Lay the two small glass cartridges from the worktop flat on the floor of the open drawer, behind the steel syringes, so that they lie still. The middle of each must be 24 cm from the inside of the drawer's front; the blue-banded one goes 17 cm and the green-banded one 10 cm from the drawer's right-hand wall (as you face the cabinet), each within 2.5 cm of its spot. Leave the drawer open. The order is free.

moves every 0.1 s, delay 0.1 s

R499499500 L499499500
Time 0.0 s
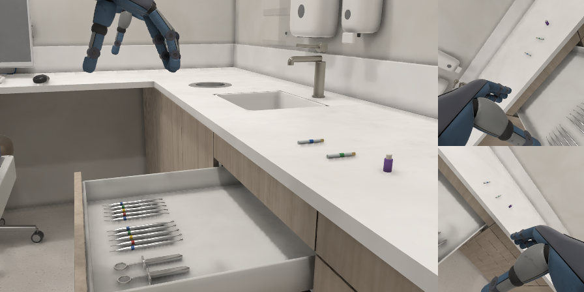C516 R474506385500600500595500532080t513490603i518589604m503590605r489590602e384420351 L459507484500600500405500468081t513510603i518411604m503411605r489410602e389417426

Lm500501500
Li498500500m500516499r500509501
Li496500500m500537488r500536496
Li496500500m501547468r502554473
Li497500500m502536463r502544457
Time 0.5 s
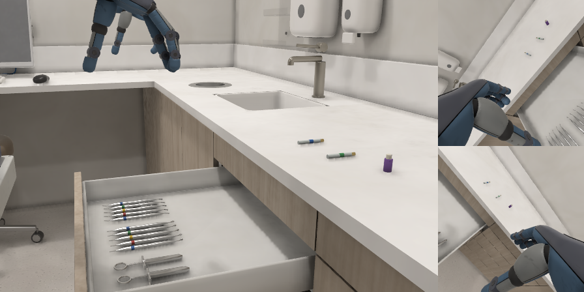C516 R474506385500600500595500532080t513490603i518589604m503590605r489590602e384420351 L458507485500600500405500468074t513510603i515411604m503438599r489434602e389417426

Lm501516473r502521462
Lm501504488r501504480
Lm500501494
Lt500499500i500501500m500500496r500499495
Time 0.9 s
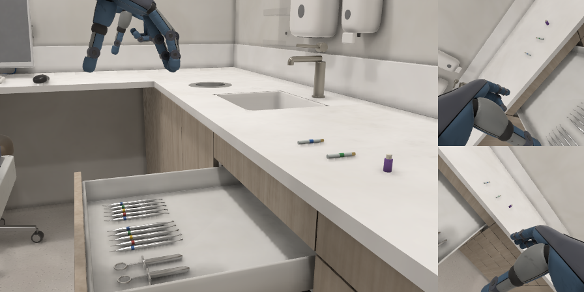C516 R474506385500600500595500532080t513490603i518589604m503590605r489590602e384420351 L458507485500600500405500468061t513511603i513411604m505463566r492467559e389417426

L505501497500502500500t500488501i500511501m500500497
L514504495500504500500t500486501i500514501
L525507492500508500500t500486501i500515501
L534509489500512500500t500488500i500513500
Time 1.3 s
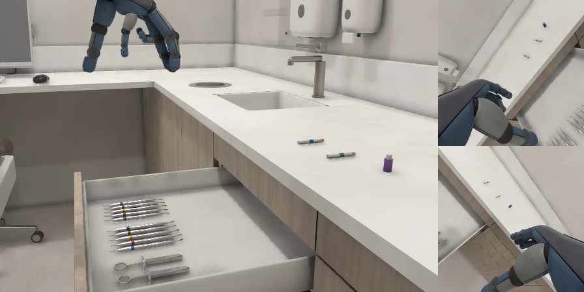C516 R474506385500600500595500532080t513490603i518589604m503590605r489590602e384420351 L463508483500600500404500473043t513499604i513423605m505463563r491466555e391418427

L539511487500515500500t500487500i500513500
L540511487500517499500t500487500i500512500
L539510488500517499500t500489500i500511500
L537510488500517500500t500492500i500505500
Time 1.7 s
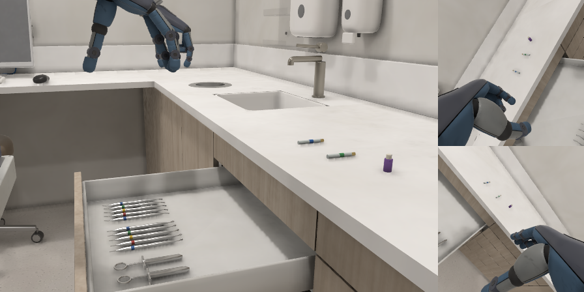C516 R474506386500600500595500532080t513490603i518589604m503590605r489590602e384420351 L481513478500600500400500496021t513485605i513439605m505463562r491466555e403420434

L536510488500518500500t500498500i500504500
L534509489500518499500t500499500i499500500
L533508489501517499500t501492498i501510498m500500499r500500499
L532508490501517499500t500499500i500501500m500501500r500501500
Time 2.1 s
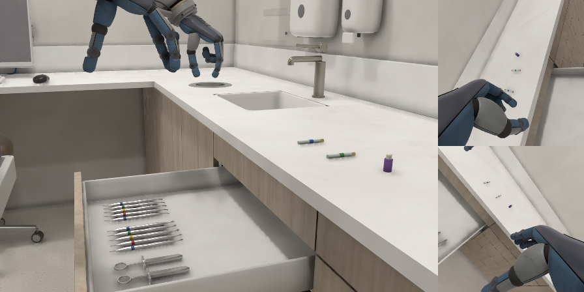C516 R474506386500600500595500532080t513490603i518589604m503590605r489590602e384420351 L497518473500600500403500523014t513480605i513443605m505463562r491466555e416426441

L531508489503517498500t500490498i501510498m500500499r500500499
L528508490505516496500t499502501i499496501m500500501r500500501
L527507490506515494500
L526507490507514493500
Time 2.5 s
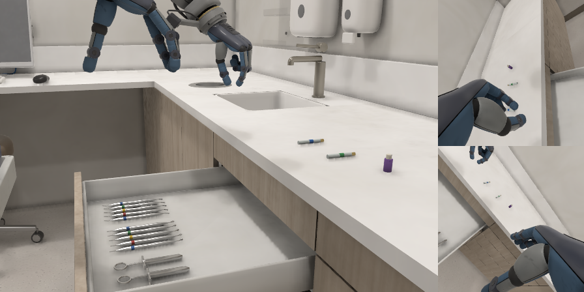C516 R474506386500600500595500532080t513490603i518589604m503590605r489590602e384420351 L511522469504600505412501547006t513474604i513448605m505464562r491466555e427432446

L526508490508514492500t500502500
L525508491508514491500
L525507491507513491500
L525507491507513491500
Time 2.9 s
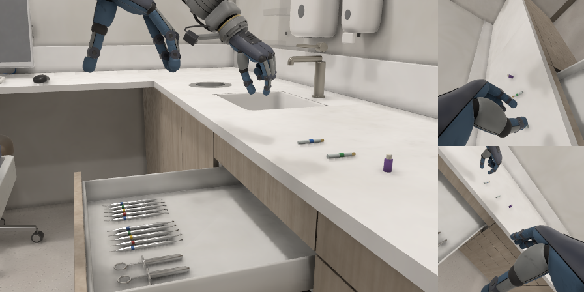C516 R474506385500600500595500532080t513490603i518589604m503590605r489590602e384420351 L523526465518597515425504566011t512477604i513444606m505463563r491466556e433437450

L525508491507513490500
L525509491506512488500
L526510490505512488500
L527512491505512488500e514521514
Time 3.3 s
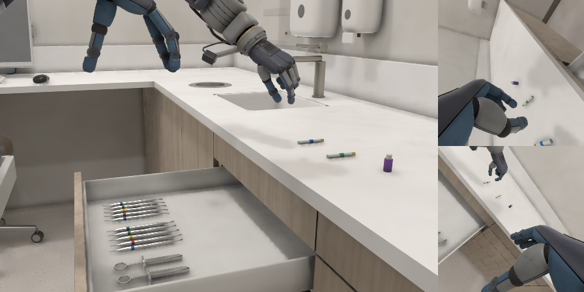C516 R474506385500600500595500532080t513490603i518589604m503590605r489590602e384420351 L536530462537591519440508579012t512478604i513444606m505463563r491466556e439444455

L528513491505511487500
L529514490505511486500
L530516490504509487500
L531518490503506488500
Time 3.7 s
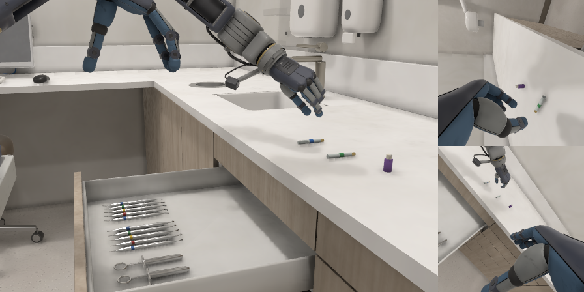C516 R474506386500600500595500532080t513490603i518589604m503590605r489590602e384420351 L550536457557581517456511589012t512478604i513444606m505463563r491466556e445455462

L527518491502503490500
L520514493502501493500
L511508495501500495500
L504503497
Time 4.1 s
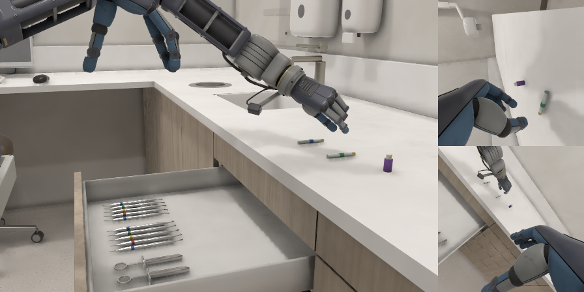C516 R474506386500600500595500532080t513490603i518589604m503590605r489590602e384420351 L561543454567572518462513591012t512478604i513444606m505463563r491466556e452469467

L500500500
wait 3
L499498500
L498497499
hold
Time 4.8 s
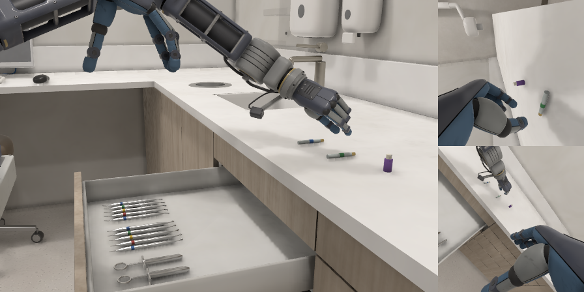C516 R474506385500600500595500532080t513490603i518589604m503590605r489590602e384420351 L562544454568571517462514591012t512478604i513444606m505463563r491466556e452471468

hold
L499501500
L499508500e499510508
L498516499e499518514
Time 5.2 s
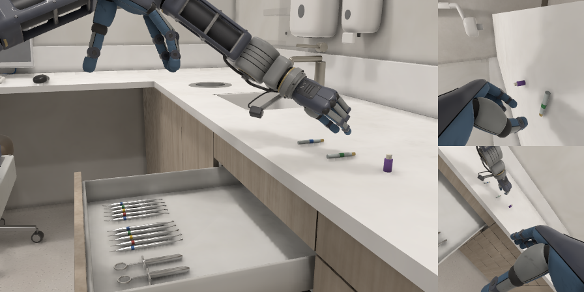C516 R474506385500600500595500532080t513490603i518589604m503590605r489590602e384420351 L561544454568571517462514591012t512478604i513444606m505463563r491466556e452471468

L498521499e499522514
L499521499e500522512
L499515500e500517509
L499508500t500495500i500506500e499511506
